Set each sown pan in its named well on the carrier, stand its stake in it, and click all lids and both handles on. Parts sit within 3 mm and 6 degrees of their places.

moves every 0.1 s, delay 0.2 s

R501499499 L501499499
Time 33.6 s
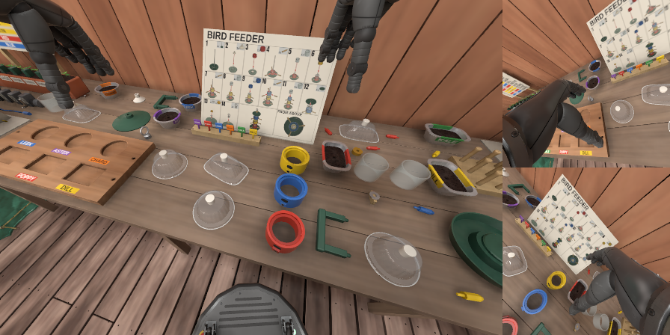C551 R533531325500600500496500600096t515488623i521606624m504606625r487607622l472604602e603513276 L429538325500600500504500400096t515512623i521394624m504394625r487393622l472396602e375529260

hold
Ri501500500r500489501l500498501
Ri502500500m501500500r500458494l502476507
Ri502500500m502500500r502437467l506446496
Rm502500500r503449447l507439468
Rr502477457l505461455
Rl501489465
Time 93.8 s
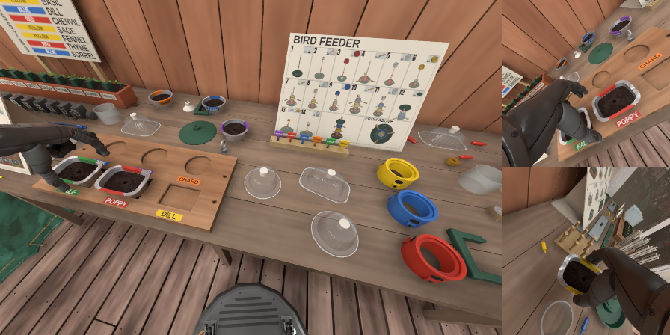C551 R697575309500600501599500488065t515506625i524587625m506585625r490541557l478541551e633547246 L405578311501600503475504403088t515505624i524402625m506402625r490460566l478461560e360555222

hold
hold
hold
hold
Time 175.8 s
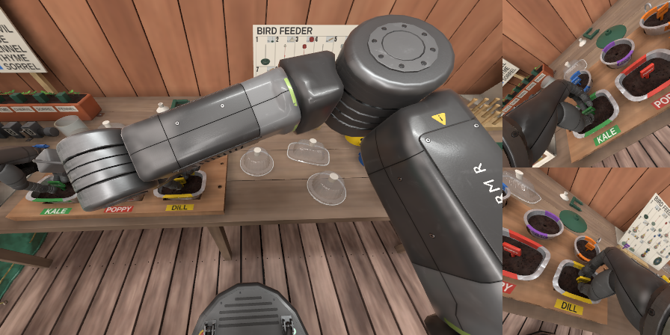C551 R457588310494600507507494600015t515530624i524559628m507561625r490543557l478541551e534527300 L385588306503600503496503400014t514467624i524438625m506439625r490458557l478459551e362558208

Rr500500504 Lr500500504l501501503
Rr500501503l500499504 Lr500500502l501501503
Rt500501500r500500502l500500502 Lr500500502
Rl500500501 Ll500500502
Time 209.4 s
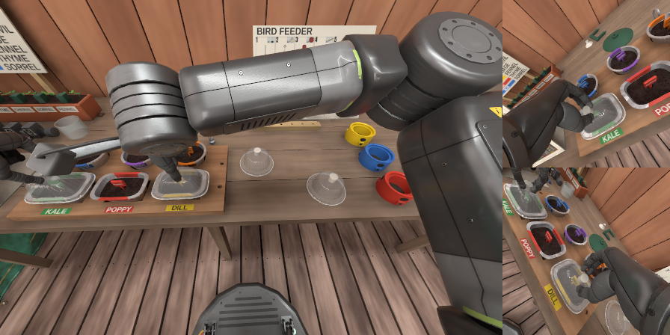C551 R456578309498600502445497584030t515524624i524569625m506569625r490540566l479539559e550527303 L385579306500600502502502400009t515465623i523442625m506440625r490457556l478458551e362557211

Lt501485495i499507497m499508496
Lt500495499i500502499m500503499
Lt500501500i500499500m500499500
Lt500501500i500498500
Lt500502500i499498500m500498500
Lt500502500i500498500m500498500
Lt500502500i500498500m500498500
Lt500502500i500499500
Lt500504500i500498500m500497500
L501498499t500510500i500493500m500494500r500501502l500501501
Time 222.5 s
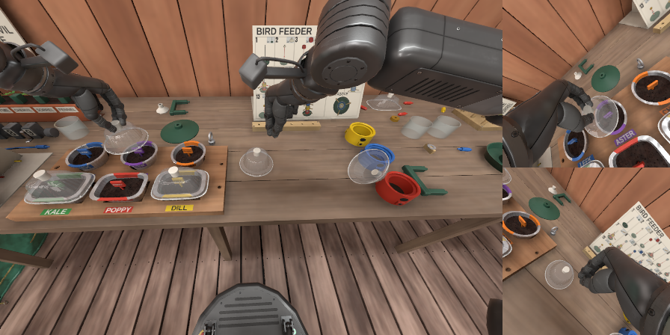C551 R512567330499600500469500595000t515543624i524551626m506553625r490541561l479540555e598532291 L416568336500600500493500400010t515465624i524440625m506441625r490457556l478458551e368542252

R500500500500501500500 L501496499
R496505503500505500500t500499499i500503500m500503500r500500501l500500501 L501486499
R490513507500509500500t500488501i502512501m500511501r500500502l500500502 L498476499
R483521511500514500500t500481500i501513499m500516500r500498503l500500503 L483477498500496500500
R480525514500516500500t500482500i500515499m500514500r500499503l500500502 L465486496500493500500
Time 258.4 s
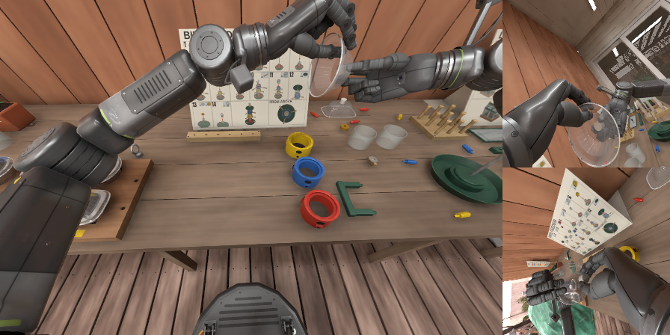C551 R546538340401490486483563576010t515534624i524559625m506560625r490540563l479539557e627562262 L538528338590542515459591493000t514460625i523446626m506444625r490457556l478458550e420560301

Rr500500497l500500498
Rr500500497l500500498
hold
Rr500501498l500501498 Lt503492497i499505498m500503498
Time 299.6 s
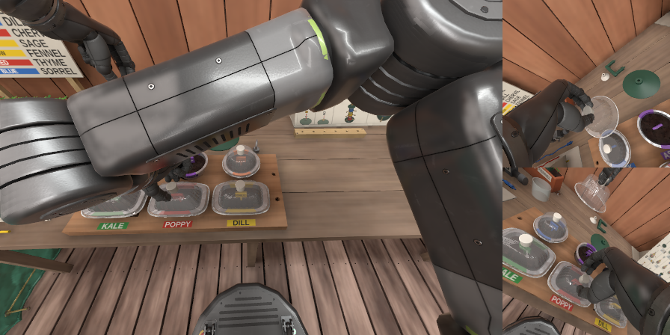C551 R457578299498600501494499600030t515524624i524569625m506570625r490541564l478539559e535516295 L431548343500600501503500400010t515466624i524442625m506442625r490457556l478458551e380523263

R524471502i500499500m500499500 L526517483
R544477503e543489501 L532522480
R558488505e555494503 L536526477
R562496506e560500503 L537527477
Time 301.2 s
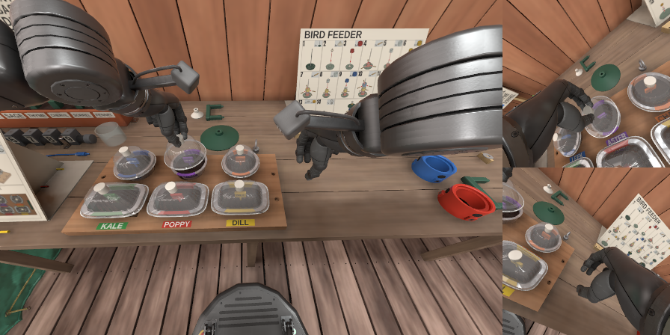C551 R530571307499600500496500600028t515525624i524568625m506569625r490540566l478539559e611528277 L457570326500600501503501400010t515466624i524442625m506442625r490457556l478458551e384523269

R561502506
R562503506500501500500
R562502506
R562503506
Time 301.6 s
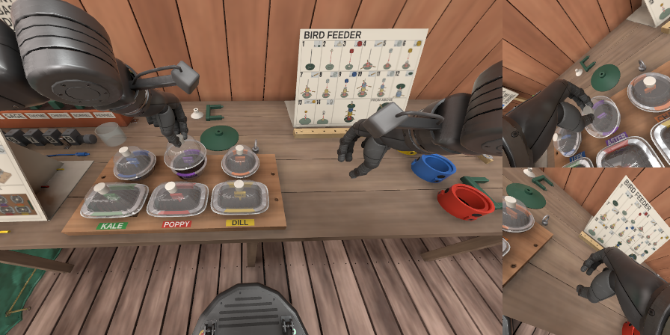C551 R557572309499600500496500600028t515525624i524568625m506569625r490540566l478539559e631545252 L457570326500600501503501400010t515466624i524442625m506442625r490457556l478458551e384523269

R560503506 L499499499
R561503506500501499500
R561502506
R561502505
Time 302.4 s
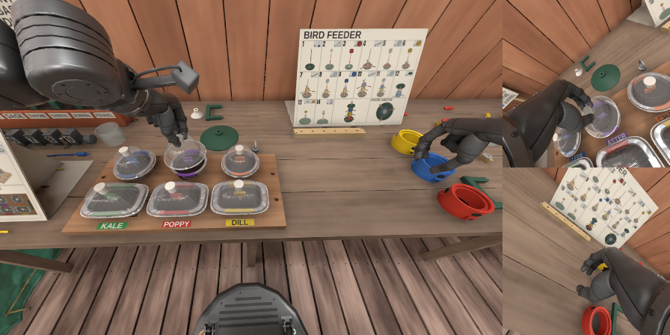C551 R605575314499600500498500600028t515525624i524568625m506569625r490540566l478539559e635559224 L456569326500600500503500400010t515466624i524442625m506442625r490457556l478458551e384523269

R561504505
R560502506500501499500
R561502506
R561503506
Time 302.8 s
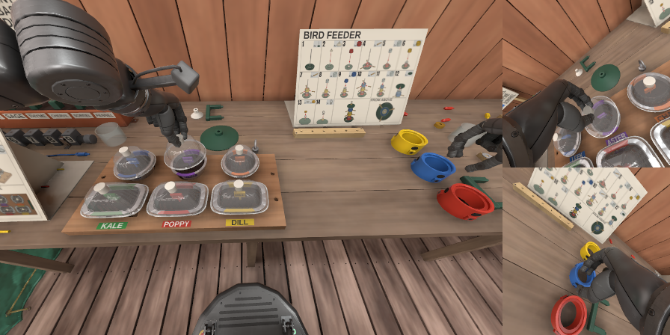C551 R629577317499600500499500600028t515525624i524568625m506569625r490540566l478539559e635560223 L456570326500600501503501400010t515466624i524442625m506442625r490457556l478458551e384523269

R558507506
R554512505
R539517504500501499500
R524519502
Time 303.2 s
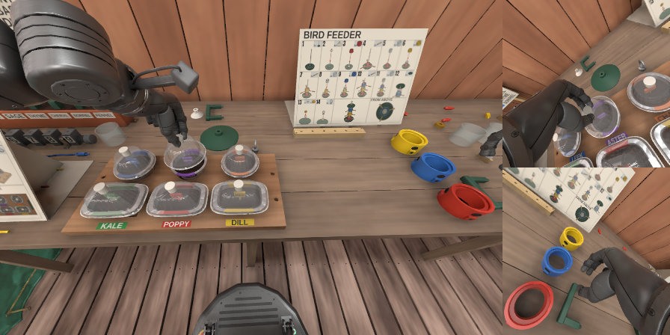C551 R652580320499600500499500600028t515525624i524568625m506569625r490540566l478539559e635558227 L456570326500600501503501400010t515466624i524442625m506442625r490457556l478458551e384523269

R509513500
hold
hold
hold
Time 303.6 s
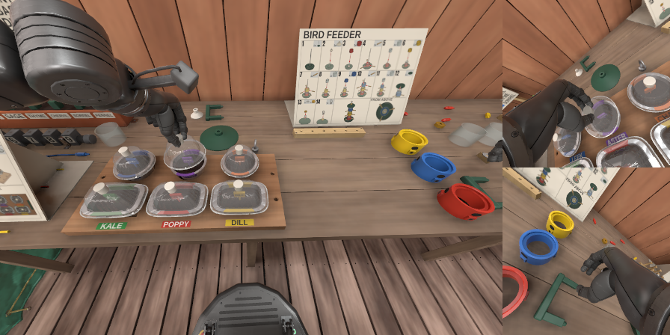C551 R661586321499600500500500600028t515525624i524568625m506569625r490540566l478539559e635557228 L456570326500600501503501400010t515466624i524442625m506442625r490457556l478458551e383523269

hold
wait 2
R497498500 L498499499
L497500499
hold
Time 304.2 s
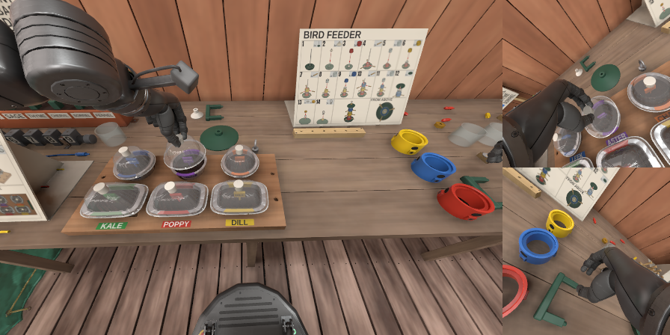C551 R661586321499600500500500600028t515525624i524568625m506569625r490540566l478539559e635557228 L456570326500600501503500400010t515466624i524442625m506442625r490457556l478458551e383523269

hold
R499498499
hold
R499501499
R498510498
R498520497500500499500 L499503499
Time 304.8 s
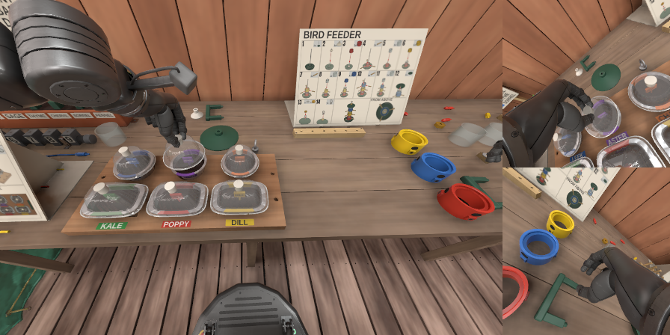C551 R661586321499600500500500600028t515525624i524568625m506569625r490540566l478539559e635557228 L456570326500600500503500400010t515466624i524442625m506442625r490457556l478458551e383523269

R499526496e500506491 L500513499
R500526497e500507493 L501521499e500506504
R499523499t500506499i500497500m500498500 L500521500e500507505
R499516500t500501500i500499500m500499500 L500514499e500503503
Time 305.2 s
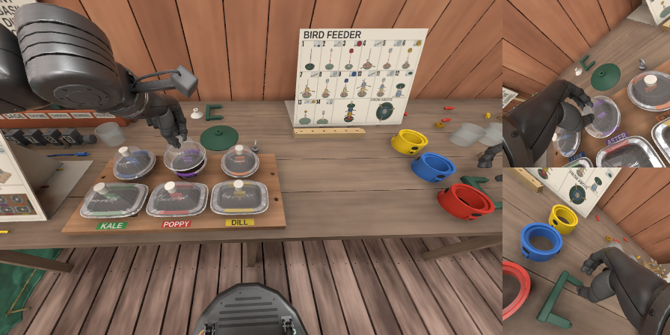C551 R661592320500600500500500600028t515525624i524568625m506569625r490540566l478539559e635558225 L456572326500600501503501400010t515466624i524442625m506442625r490457556l478458551e383524269

Rt500504500i500498500m500498500 L499507499501500500500e500502502
Rt501510498i499495499m500495499r500500498l501500498 Le500501501
R499499499t500501500i500499500m500499500r501500500l501500500e500503500 L499501499
Rt500505498i500497499m500497499r500500499l501500499e500503500
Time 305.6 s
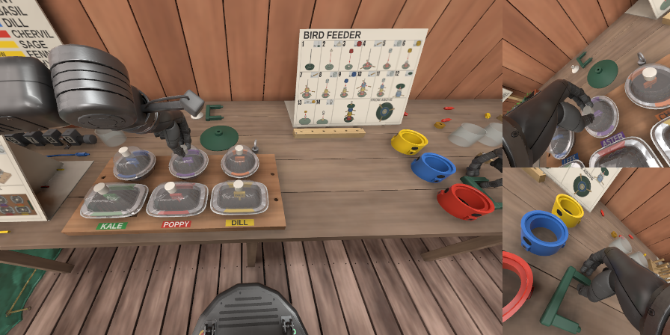C551 R661600320500600500500500600024t515528624i524566625m506567625r490540566l478539559e635559224 L456578327500600501503501400010t515466624i524442625m506442625r490457556l478458551e383526270

Rt500509497i500494498m500495498r500501498l500500498
Rt501518494i499490497m499491497r500500497
Rr500500497l500500497
Rr500500497
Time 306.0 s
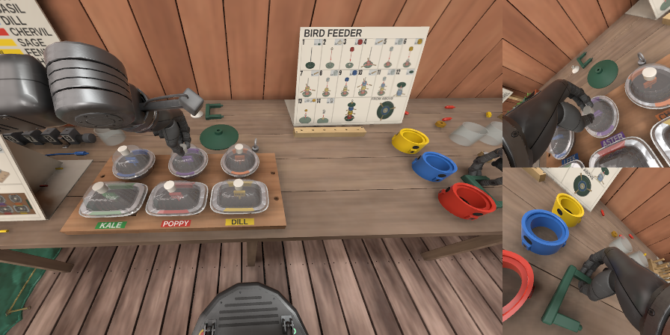C551 R661600320500600500500500600012t516535622i523562624m506563624r490540564l479539558e635559224 L456577326500600501503501400009t515466624i524442625m506442625r490457556l478458551e383526270

Rt502514495i499492498m500493498r500500497l501501498
Rr500500497l501501498
Rt502515495i499491498l500501498
Rm500492497r500501497l500500498
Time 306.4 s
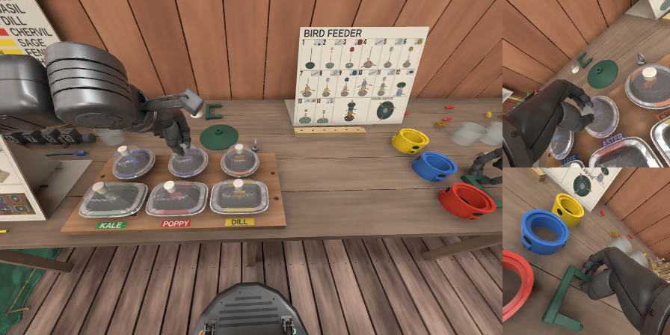C551 R661600320500600500500500600010t515537622i523561624m506561624r490540561l479540555e635559224 L456578326500600501503501400009t515466624i524442625m506442625r490457556l478458551e383526270

hold
Rt502516494i498490497l500501498 L499497499500499500500
L499493499500496500500
Rr499501499 L499492500500492500500
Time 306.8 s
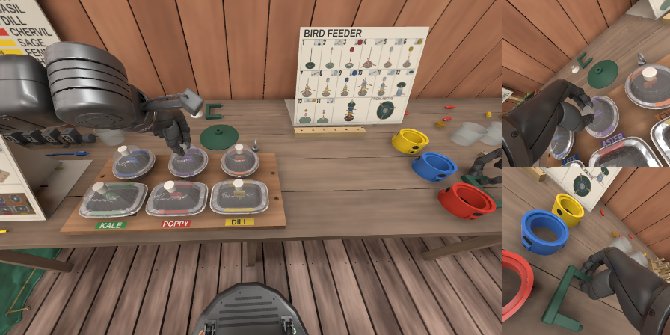C551 R661600320500600500500500600009t516537623i524560625m506561624r490541557l479540552e635559224 L456578326500600501503501400009t515466624i524442625m506442625r490457556l478458551e383526270

L499494499500489500500
L499498499500488500500
L499499499500489500500
L499503499500493500500
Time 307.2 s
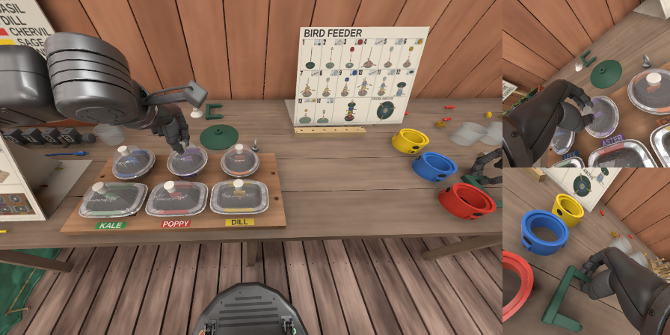C551 R661599320500600500500500600009t516536623i523560625m507561624r490542556l478542551e635559224 L456576326500600501512501401010t515466624i524442625m506442625r490457556l478458551e385524271

L499507499e505497503
L500508499e502499502
hold
hold
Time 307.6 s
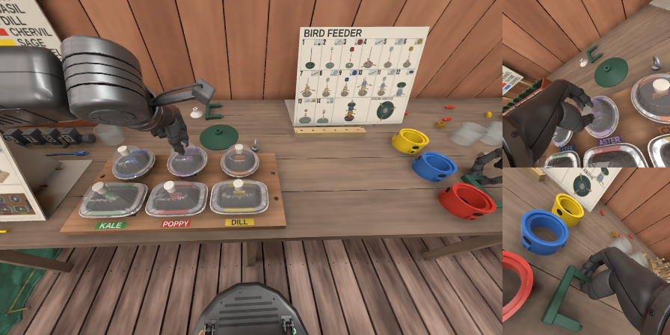C551 R661600320500600500500500600009t516536623i523560625m507561624r490542556l478542551e635559224 L456578326500600501522501402010t515466624i524442625m506442625r490457556l478458551e387523273

hold
L499503499
L499507499
L499510499
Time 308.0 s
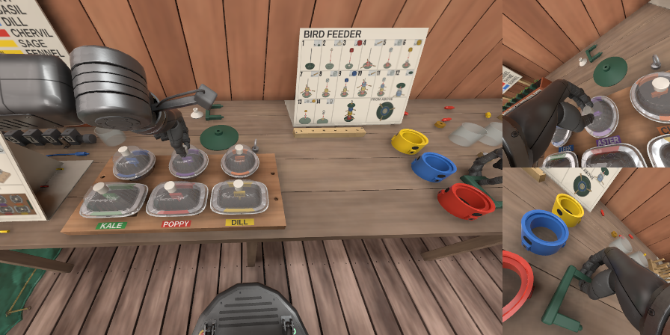C551 R661600320500600500500500600009t516536623i523560625m507561624r490542556l478542551e635559224 L456578326500600501522501402009t515466624i524442625m506442625r490457556l478458551e387523273

L498513499
L498513499
Li498511497
R499499501
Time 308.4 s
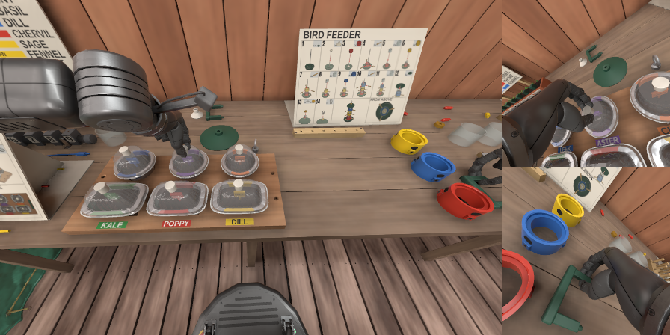C551 R660600320500600500500500600009t516536623i523560625m507561624r490542556l478542551e635559225 L456579327500600502522502402009t515466624i524441625m506441625r490457556l478458551e387524274

hold
L499507499
L499501499
L499496499
L499492499
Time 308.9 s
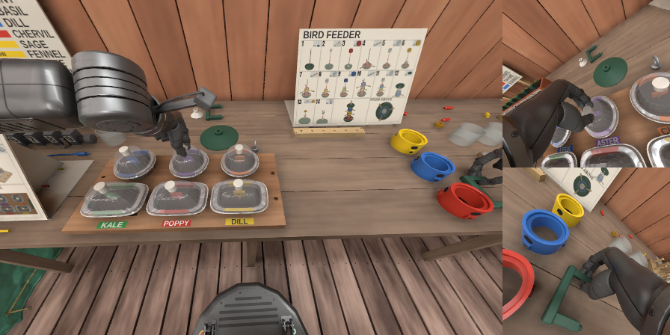C551 R660600320500600500500500600009t516536623i523560625m507561624r490542556l478542551e635559225 L456579327501600502522502402009t515466624i524442626m506441625r490457556l478458551e387524274

L499491499
hold
hold
hold
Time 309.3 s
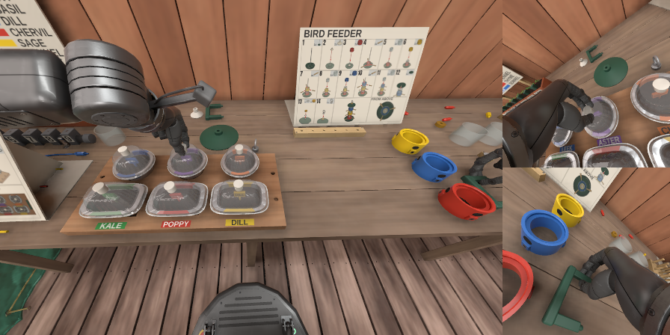C551 R661600320500600500500500600009t516536623i523560625m507561624r490542556l478542551e635559224 L456577326500600501522501402009t515466624i524442626m506441625r490457556l478458551e387523273

hold
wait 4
L498503498501499499500
L497506498
L497505498501499499500
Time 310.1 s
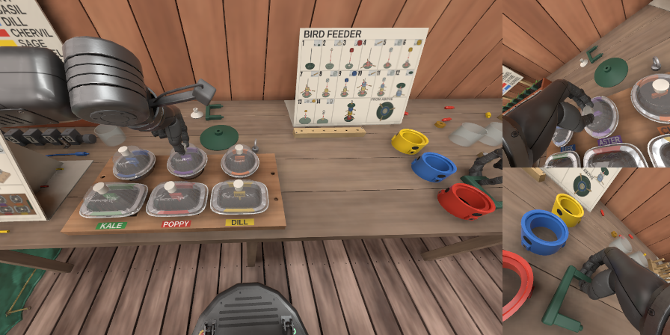C551 R661600320500600500500500600009t516536623i523560625m507561624r490542556l478542551e635559224 L456577326500600501522501402009t515466624i524442626m506441625r490457556l478458551e387523273

L498501498501499499500
hold
L499499499
hold
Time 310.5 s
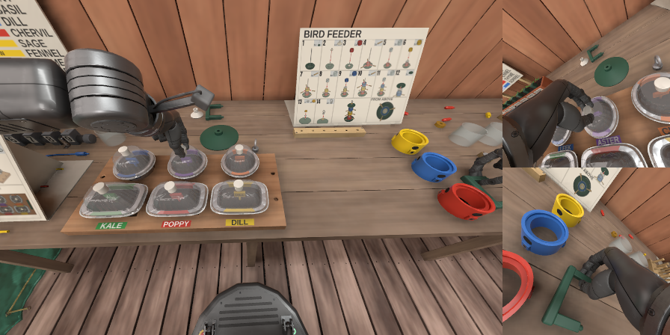C551 R661600320500600500500500600009t516536623i523560625m507561624r490542556l478542551e635559224 L456578326501600502523502403009t515466624i524442626m506441625r490457556l478458551e386524273

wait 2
L499499500t502484495i498508497m500507497
Lt501495499i499503499m500502499
Lt500501500i500499500m500499500
Lt500501500i500499500
Lt500502500i500498500m500498500
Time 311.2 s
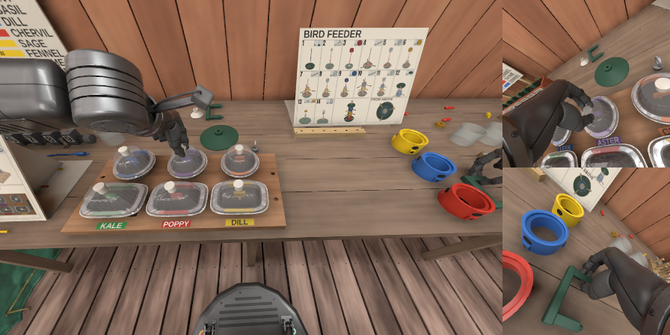C551 R661600320500600500500500600009t516536623i523560625m507561624r490542556l478542551e635559224 L456578326501600502523502403010t515466624i524441626m506441625r490457556l478458551e386524273

Lt500502500i500498500m500498500
Lt500503500i500497500m500496500
hold
Lt500500499m500499500
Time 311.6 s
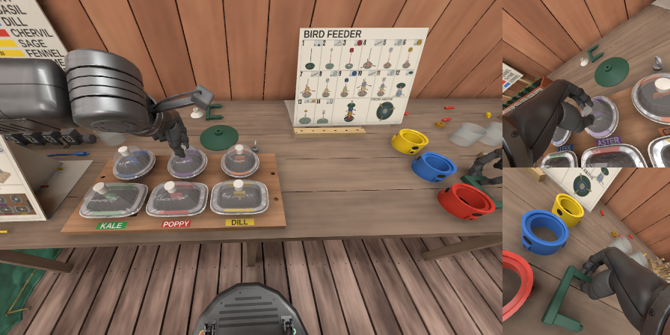C551 R661600320500600500500500600009t516536623i523560625m507561624r490542556l478542551e635559224 L456578326501600502523502403015t515469624i524439626m506439625r490457556l478458551e386524273

Lt500499500i500498500r500502503l500501504
Lt500501500i499497499m500498500r500501503l500501503
Lt500506500i499494499m500494500r500502506l501502506
L499498499l500500503
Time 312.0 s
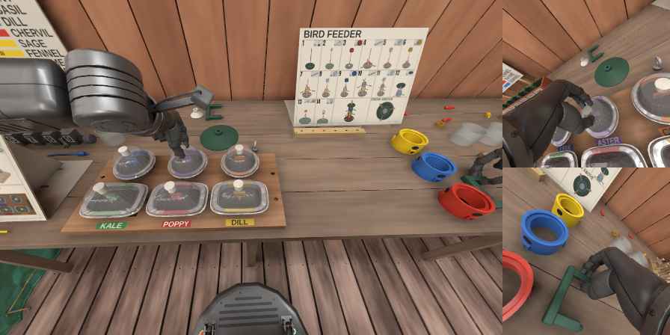C551 R661600320500600500500500600009t516536623i523560625m507561624r490542556l478542551e635559224 L456578326501600503523502403019t515470624i524436626m506436625r490458558l478459553e386524273

L499497499l500500503
L499496499m500499500r500500502l500500502
Lr500500502
Lr500500502
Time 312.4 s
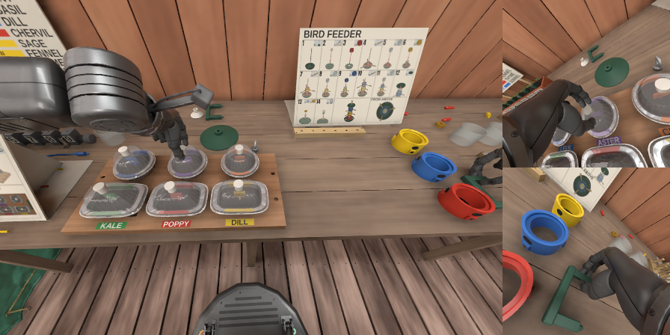C551 R661600320500600500500500600009t516536623i523560625m507561624r490542556l478542551e635559224 L456578326501600503523502403030t514476624i523431625m506431625r490459563l478460557e386524273

Lr500500502l501500501
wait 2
R499485499t502520492i499489496m499491496r500501499 L499486499l500501501e502492497
R499469499e500500505 L500473500499499499500t501501500i500499500m500499500e504486495
R496452500t502521492i498488496m499490496 L507464502496496496500
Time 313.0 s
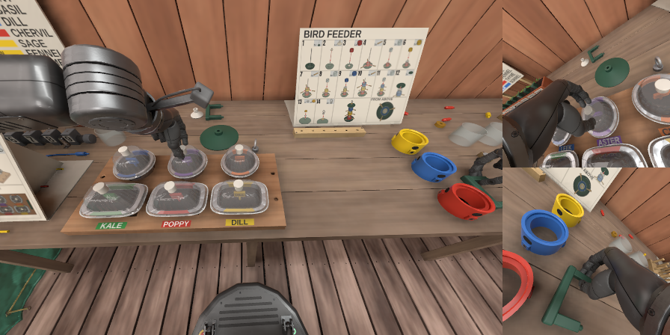C551 R661600320500600500500500600009t516536623i523560625m507561624r490542556l478542551e635559224 L456577326501600503523502403030t514476624i523431625m506431625r490459565l479460559e386524273

R490447500500500501500 L514469503492492492500m500499500
R475451504500501502500 L519476505490489490500
R459462507500502504500 L521484506489488489500
R446474509501502504500 L521488506488488489500
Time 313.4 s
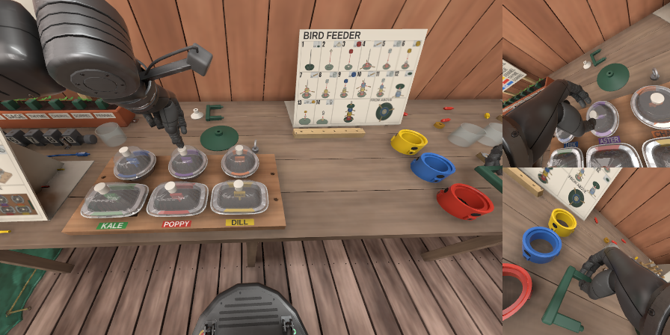C551 R658583320499600500500500600009t515536623i523560625m506560624r490543556l478542551e635558228 L460566327508600496530494405032t515477624i523430625m506430625r490459566l478461560e391518274

R442481509501502505500 L521490506489488489500
R440486508500503506500 L520490505489487489500
R440487509500503506500 L520491505489487489500
R440488509501503506500 L521491505489487489500e518497511
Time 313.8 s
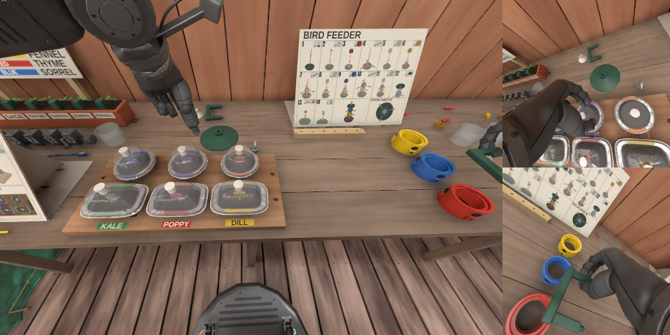C551 R641574324495600501503499600009t515536623i523560625m506560624r490543556l478542551e635557228 L468562329522596485541476412032t515477624i523430625m506429625r490459566l478461560e396517278

R440488509501503506500 L521491505489488489500e517498510
R440487509501503506500 L521491505489488488500e516500510
R440487509500502505500 L520491505489487488500
R440487509501502505500 L520491505489487489500
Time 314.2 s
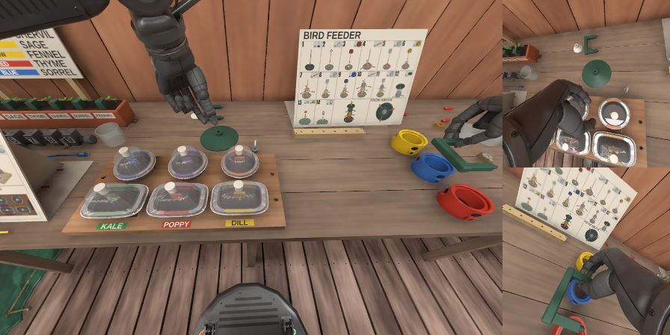C551 R618570327487599502507499600009t515536623i523560625m506560624r490543556l478542551e635555232 L477558331539589476551457425032t515477624i523430625m506429625r490459566l478461560e403516282

R440488509501503506500 L521491504489487489500
R441488508501503506500e493485526 L521492504489488489500
R440488509500503506500e491482529 L521491504489488489500
R440487509500503505500e489481532 L520491504489487489500
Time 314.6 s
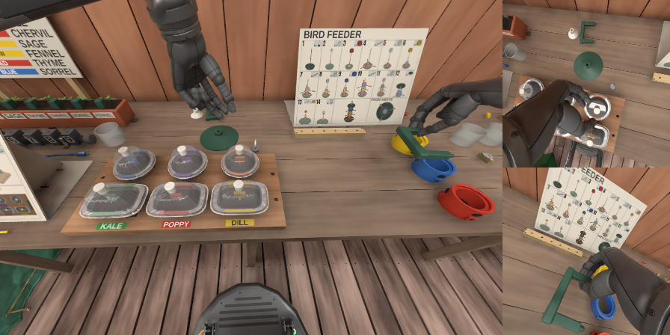C551 R595565331481598504511498599009t515536623i523560625m506560624r490543556l478542551e634551241 L486554333556578471554439442032t515477624i523430625m506429625r490459566l478461560e409517286

R440488509501503506500e486481534 L521492503489487488500
R440487509501503506500e484480534 L521492504489487488500
R440487508501502506500 L521491503489487489500
R440488508501502505500 L520491503489488490500
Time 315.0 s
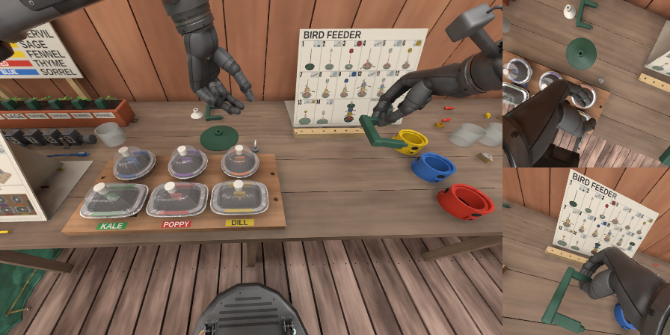C551 R572561335474596505515499599009t515536623i523560625m506560624r490543556l478542551e630544253 L495551335572564472553424462032t515477624i523430625m506429625r490459566l478461560e414519289

R441489508501503505500 L520492502490489490500
R441488509501503505500 L516493502492490491500
R444488508501503505500e470479532 L511495501494492493500
R453490506500502505500 L505496500
